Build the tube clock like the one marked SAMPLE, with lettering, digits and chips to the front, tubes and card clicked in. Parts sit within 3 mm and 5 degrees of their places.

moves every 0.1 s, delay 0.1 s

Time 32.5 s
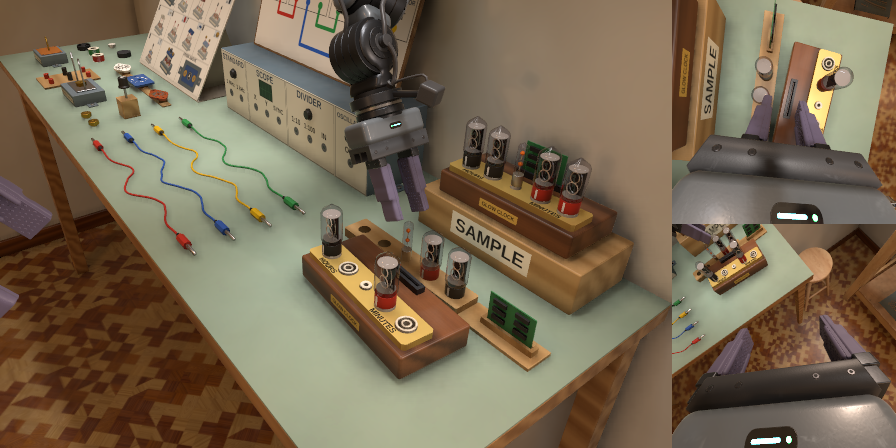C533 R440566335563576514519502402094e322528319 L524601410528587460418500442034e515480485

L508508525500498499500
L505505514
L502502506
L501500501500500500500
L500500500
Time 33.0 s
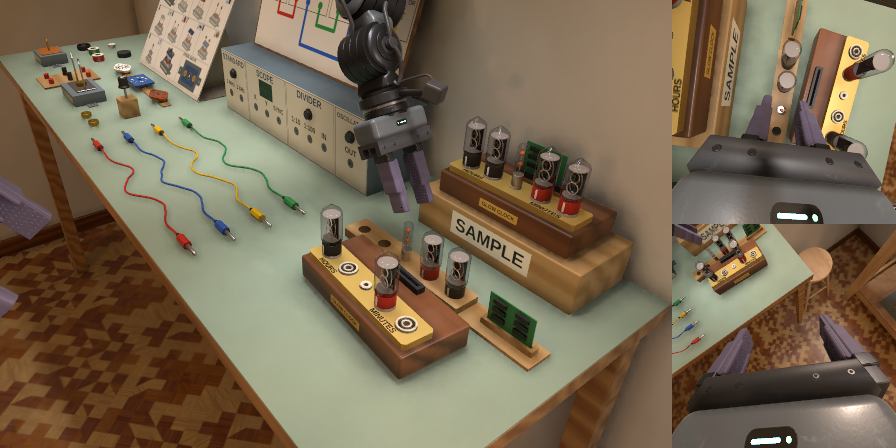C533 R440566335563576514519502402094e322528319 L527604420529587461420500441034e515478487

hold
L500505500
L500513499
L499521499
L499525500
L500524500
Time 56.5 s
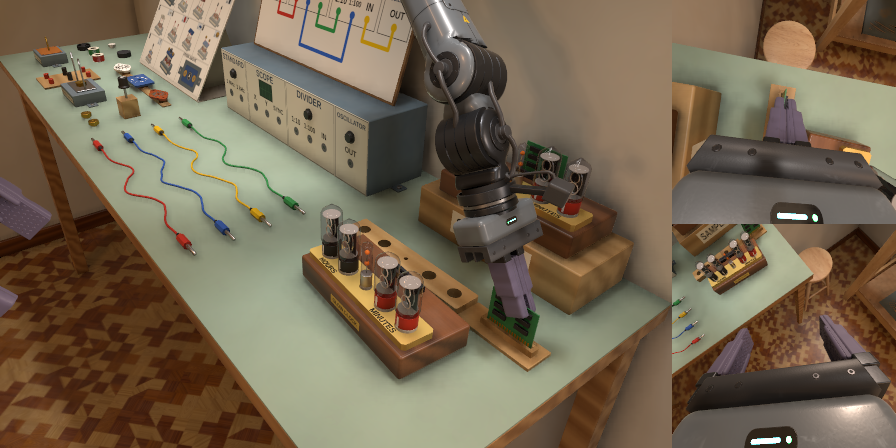C533 R440566335563576514519502402094e322528319 L556616379530586459419500441004e513509462

L484468510500501500500
L472479517500502500500
L463492523500503501500
L458499525499504501500
L459500525499504500500
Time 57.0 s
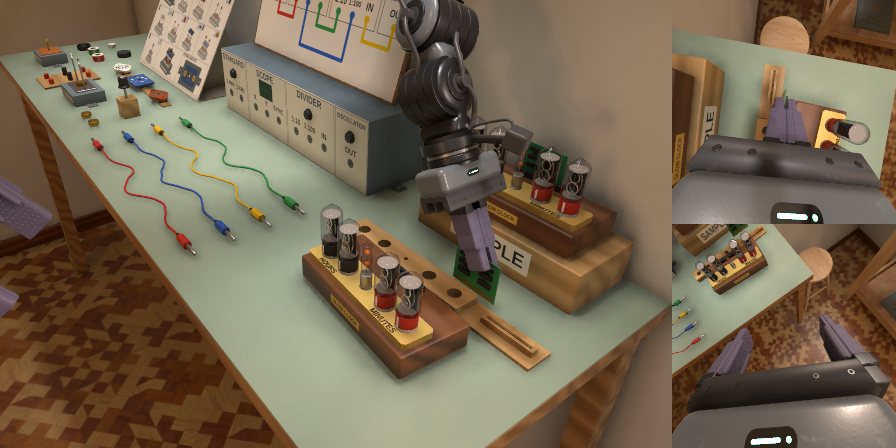C533 R440566335563576514519502402094e322528319 L542605387529586458417500444004e515497474

L460501525500503500500
L464501522500502500500
L475504516500502500500
L485506509
L493504503
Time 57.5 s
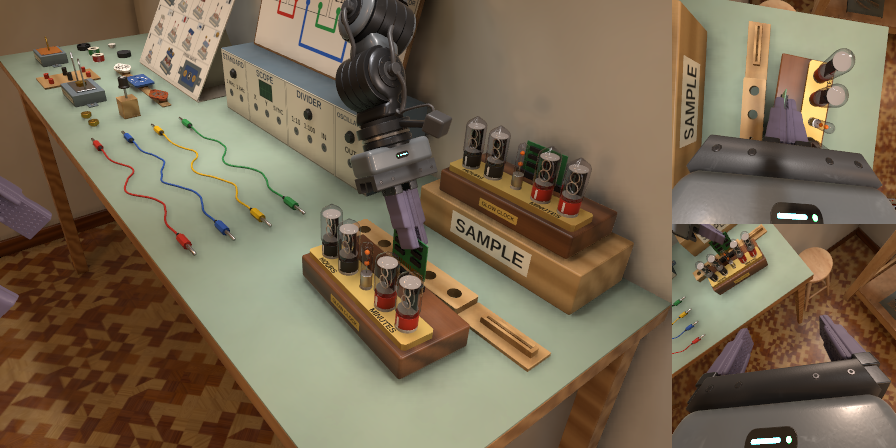C533 R440566335563576514519502402094e322528319 L524606399527586457415500448004e513491482

hold
hold
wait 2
L500502500
L501503500500501500500
L500505500
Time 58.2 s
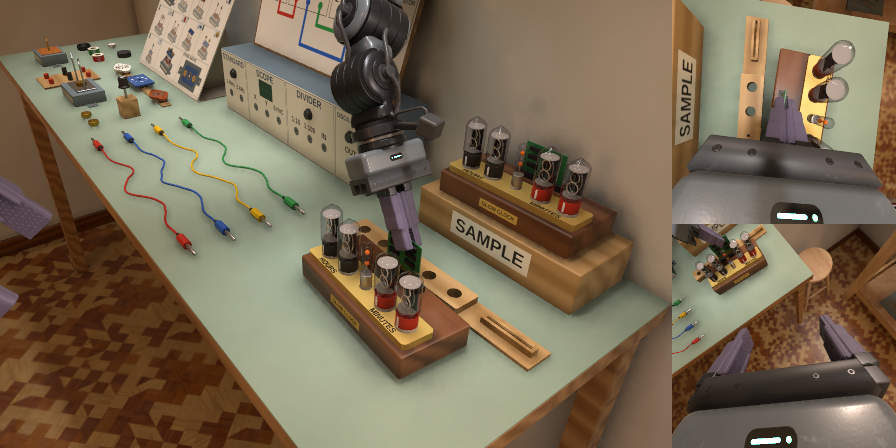C533 R440566335563576514519502402094e322528319 L523607399527586456415500448004e513491482

L500505500
L500503500
hold
hold
L500504500
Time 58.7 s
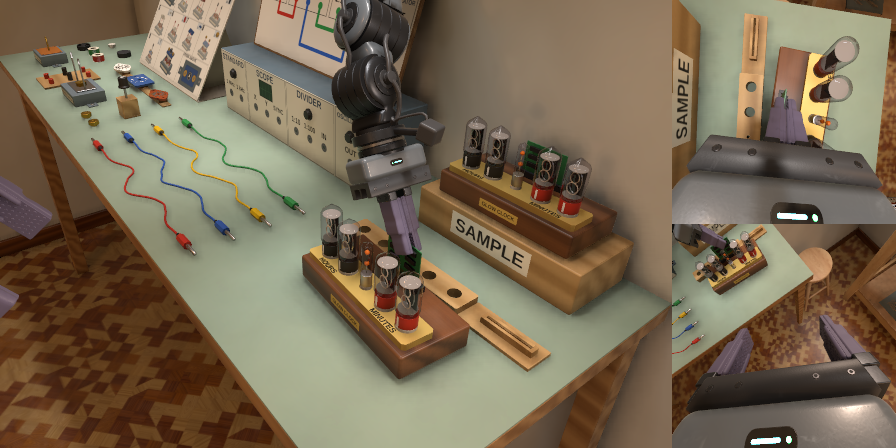C533 R440566335563576514519502402094e322528319 L523609399526586456414500448004e513493482

L500507500
L500509499
L501510499
L501508499
L501506499
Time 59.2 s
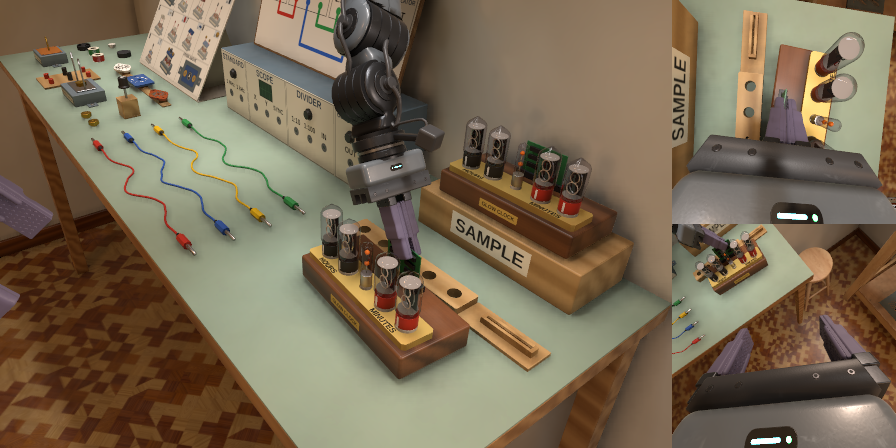C533 R440566335563576514519502402094e322527319 L523610399526586456414500448004e512494481

L500503500
L500500500
L500499500
hold
hold
L500499500500500500518
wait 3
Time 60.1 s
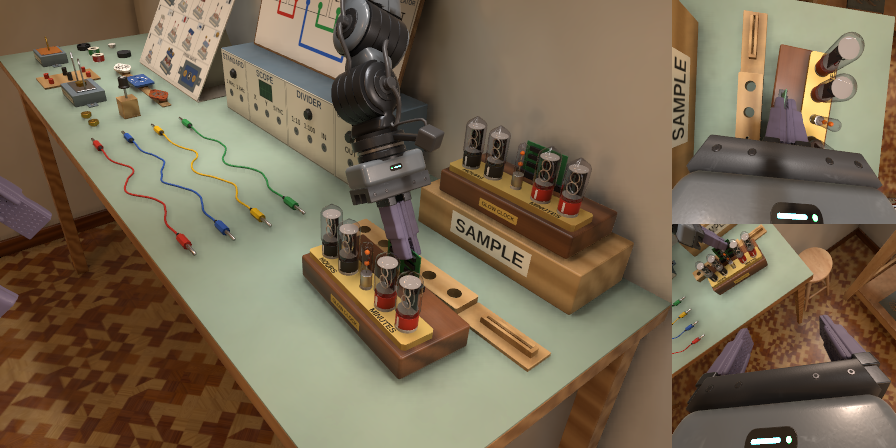C533 R440566335563576514519502402094e322528319 L523610399526586456414500448004e512494482

hold
hold
hold
hold
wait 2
L500495501
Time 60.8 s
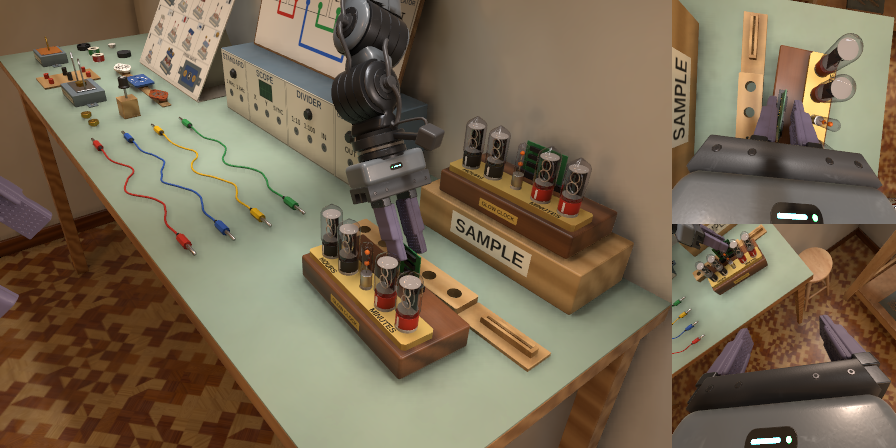C533 R440566335563576514519502402094e322528319 L523610399526586456414500448022e512494482

L499486502
L499474503
L498463504
L495457509500500500540
L491457515500500500540
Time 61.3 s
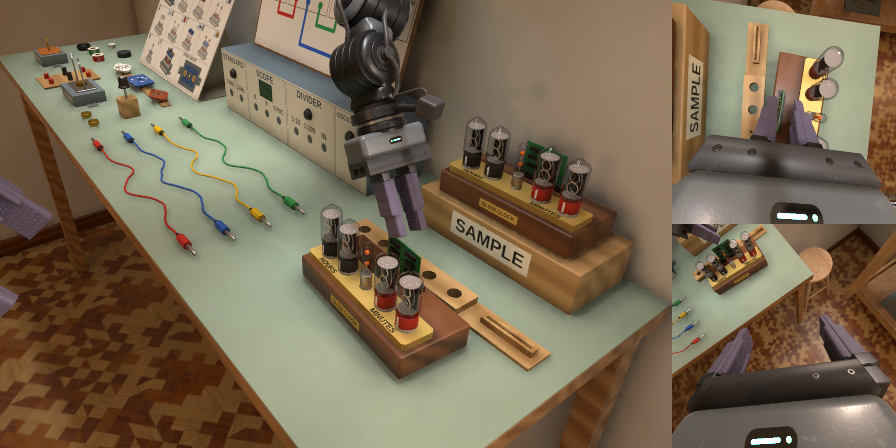C533 R440566335563576514519502402094e322528319 L522599400526586456414500448022e515484484

L488461521500500500540
L485467525500500500540
L485475523500500500540
L489482517500500500537
L494489510
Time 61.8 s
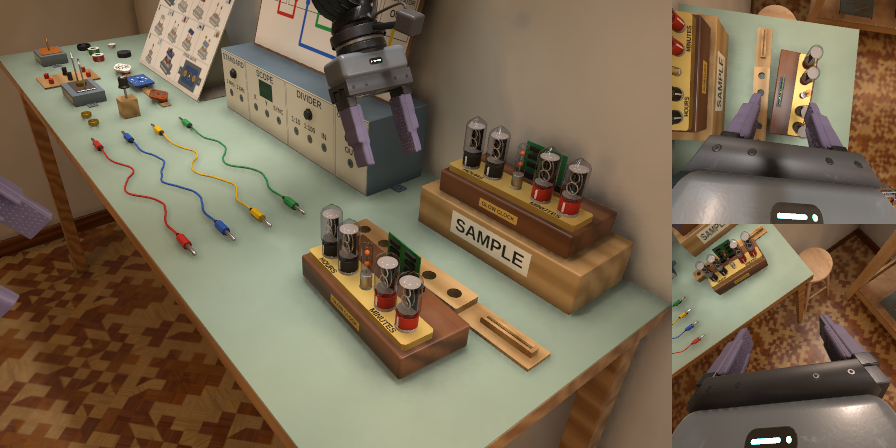C533 R440566335563576514519502402094e322528319 L516579411527586457414500448062e517459487

hold
hold
hold
L500500500
hold
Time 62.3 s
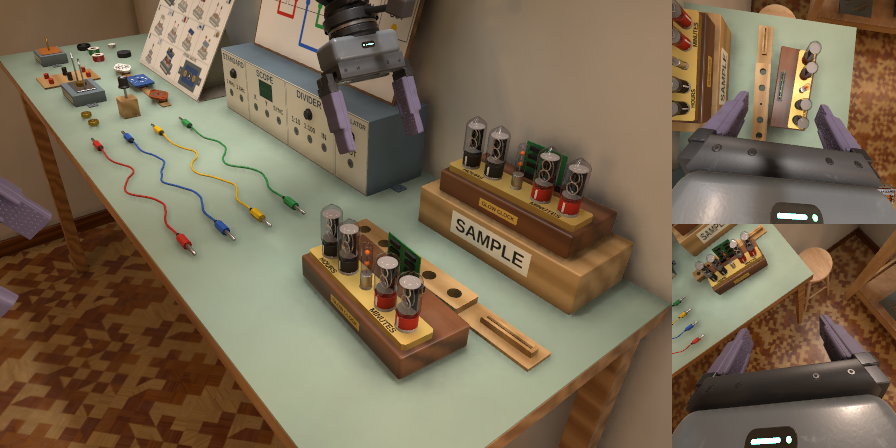C533 R440566335563576514519502402094e322528319 L514576414527586457414500448094e517455486

hold
hold
hold
hold
hold
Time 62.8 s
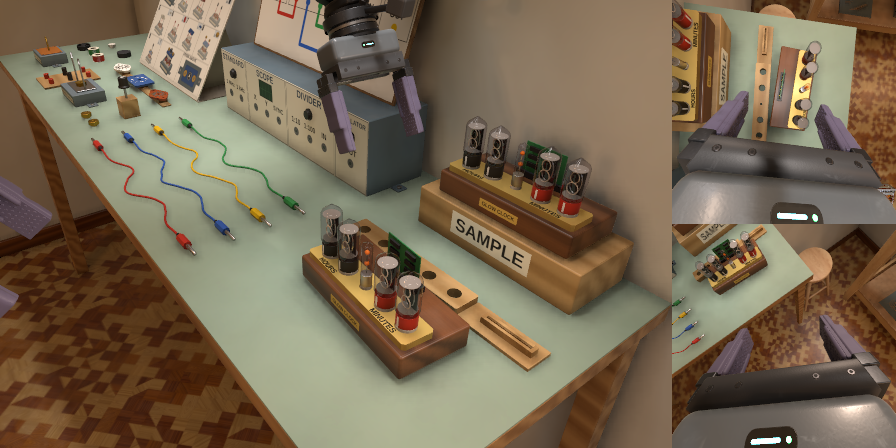C533 R440566335563576514519502402094e322528319 L514576414527586457414500448094e516455487

done
